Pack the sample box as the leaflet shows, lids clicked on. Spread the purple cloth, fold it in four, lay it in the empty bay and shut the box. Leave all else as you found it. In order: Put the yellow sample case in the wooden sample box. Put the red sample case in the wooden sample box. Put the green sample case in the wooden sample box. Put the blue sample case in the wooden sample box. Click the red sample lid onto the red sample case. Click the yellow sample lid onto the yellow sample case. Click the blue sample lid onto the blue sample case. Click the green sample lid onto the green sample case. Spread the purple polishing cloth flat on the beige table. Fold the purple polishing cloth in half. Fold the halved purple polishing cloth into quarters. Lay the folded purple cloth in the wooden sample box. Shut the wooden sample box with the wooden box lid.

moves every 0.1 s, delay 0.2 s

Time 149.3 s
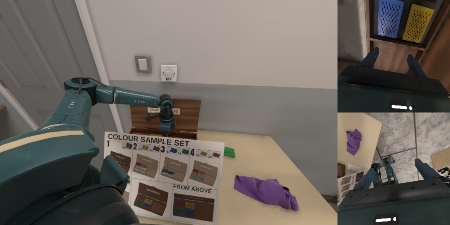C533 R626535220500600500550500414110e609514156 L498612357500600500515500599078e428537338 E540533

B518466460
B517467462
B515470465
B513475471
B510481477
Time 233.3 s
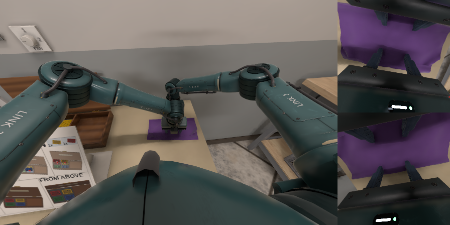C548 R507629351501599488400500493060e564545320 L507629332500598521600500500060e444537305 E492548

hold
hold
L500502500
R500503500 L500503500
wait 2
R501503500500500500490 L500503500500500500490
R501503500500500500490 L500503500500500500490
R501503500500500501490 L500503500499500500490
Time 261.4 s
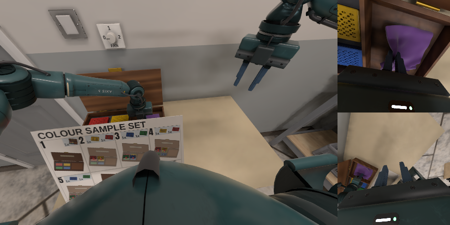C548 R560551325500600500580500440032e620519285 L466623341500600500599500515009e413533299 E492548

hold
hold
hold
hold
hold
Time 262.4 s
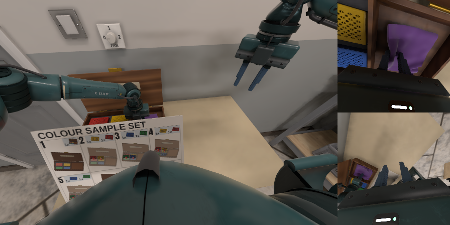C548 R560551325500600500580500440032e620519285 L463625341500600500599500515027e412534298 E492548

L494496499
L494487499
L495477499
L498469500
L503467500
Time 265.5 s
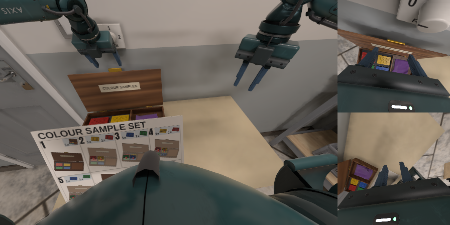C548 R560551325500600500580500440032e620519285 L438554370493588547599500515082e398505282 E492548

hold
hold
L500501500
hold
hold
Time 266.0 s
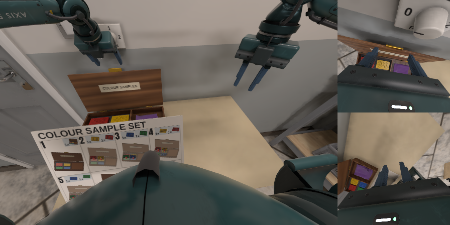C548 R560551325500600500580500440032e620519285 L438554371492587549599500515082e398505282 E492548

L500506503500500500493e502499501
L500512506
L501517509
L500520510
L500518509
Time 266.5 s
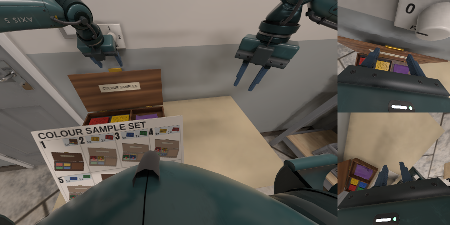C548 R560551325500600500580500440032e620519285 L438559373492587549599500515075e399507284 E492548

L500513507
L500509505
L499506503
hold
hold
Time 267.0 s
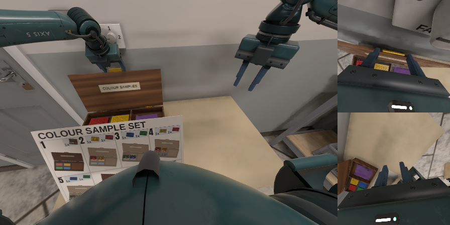C548 R560551325500600500580500440032e620519285 L438565376492587549599500515075e401510286 E492548

L500500500
hold
L500500500500500500476
hold
hold
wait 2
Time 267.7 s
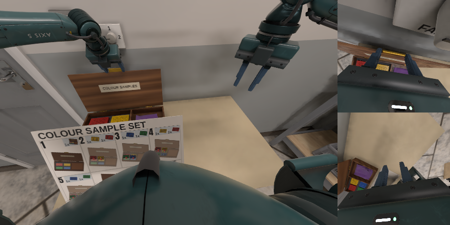C548 R560551325500600500580500440032e620519285 L438566376492587549599500515060e401510286 E492548

hold
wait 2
L501499493
L503498484
L504498473
L505499466498500499500
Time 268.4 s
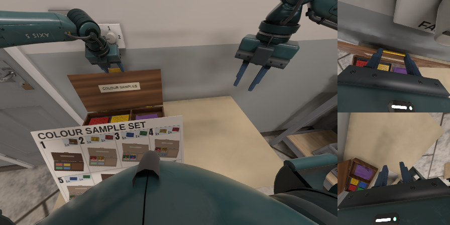C548 R560551325500600500580500440032e620519285 L438565373492586550599500515060e399509285 E492548

L506503462491500499500
L507507460485499498500e496494493
L507511459481499497500e498496495
L507514459480500497500
L507517460480500497500
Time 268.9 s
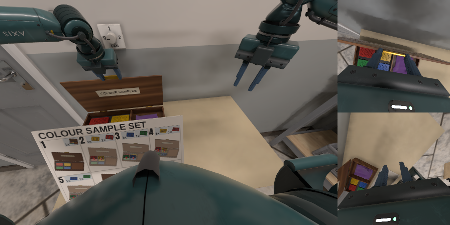C547 R560551325500600500580500440032e620519286 L441565354494593536599500515060e393506279 E492548

L507519461480500497500
L507522462480500497500
L507523464481500497500
L507525468482500497500e500509505
L506526471482500497500e502509507
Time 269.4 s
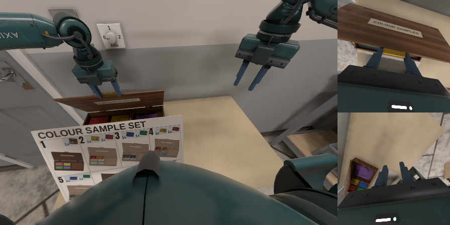C547 R560551325500600500580500440032e620519285 L444573333499600503599500515060e391509278 E492548

L506527474482500497500
L506527477481500497500
L506528479481500497500
L506529481481500497500
L505529483482499497500
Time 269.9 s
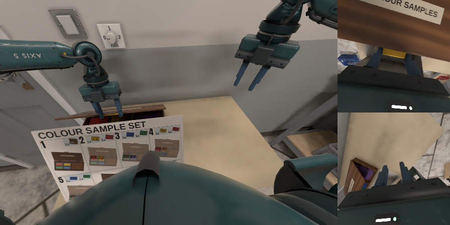C548 R560551325500600500580500440032e620519285 L446587318504595470599500514060e393516282 E492548

L505529485483499497500
L505529487485499498500
L504528489488500498500
L504527490490499498500e508519509
L504524492491499498500e509515508
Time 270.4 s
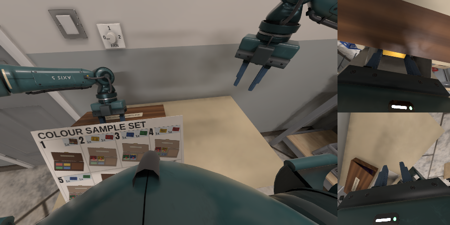C548 R560551325500600500580500440032e620519285 L447602310507583444599501514060e396528288 E492548

L503521494e507513506
L503518495
L503515496501499500500
L503514497501499500500
L502511497501500500500
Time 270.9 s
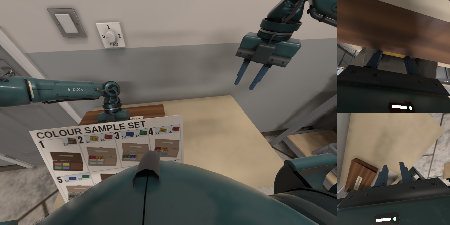C548 R560550325500600500580500440032e620518285 L448612307509579439599500515060e398533290 E492548

L502508498501500500500
L502506498
L502505498500500500500
L502504498
L502504498500500499500
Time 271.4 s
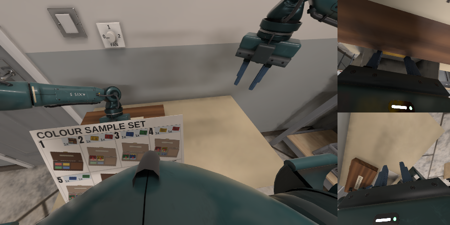C548 R560550325500600500580500440032e620518285 L448616306508581442599500515060e398535290 E492548

L502504498
L502503498
L502503498500500500500
L502503498
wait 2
L500500500
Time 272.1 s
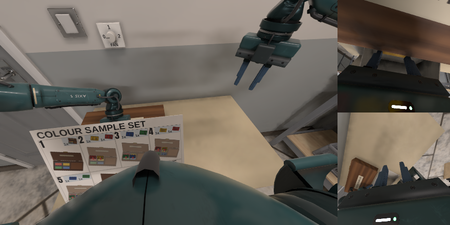C548 R560550325500600500580500440032e620518285 L448617307508582443599500515060e398535290 E492548

hold
hold
hold
L500500500500500500510
hold
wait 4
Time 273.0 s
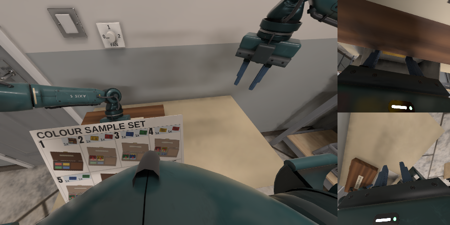C548 R560550325500600500580500440032e620518285 L448617307508582443599500515070e398535290 E492548

L501496503
L501490507
L500479511
L498467514
L498456514
L498451513e501477498
L498456511e502478498
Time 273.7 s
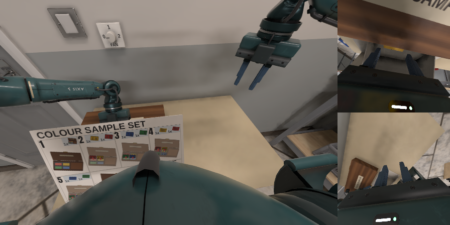C548 R560550325500600500580500440032e620518285 L447606312508582443599500515070e398530290 E492548

L499465508e503483499
L500481504
L500494502
hold
L500500500
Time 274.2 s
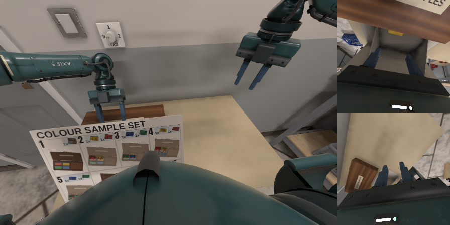C548 R560550325500600500580500440032e620518285 L447589316508582443599500515070e399522289 E492548

hold
hold
hold
hold
hold
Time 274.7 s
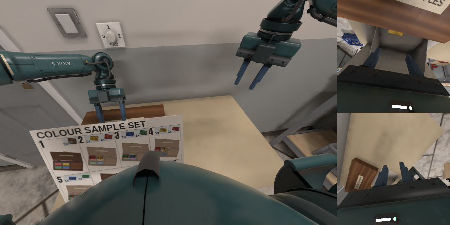C548 R560550325500600500580500440032e620518285 L447589316508582443599500515070e399522289 E492548

hold
hold
hold
hold
hold
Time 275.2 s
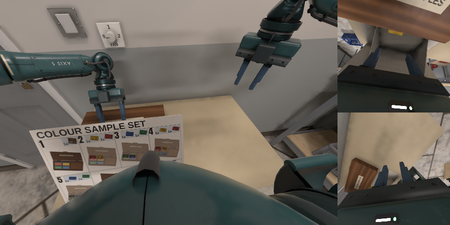C548 R560550325500600500580500440032e620518285 L447589316508582443599500515070e399522289 E492548

done
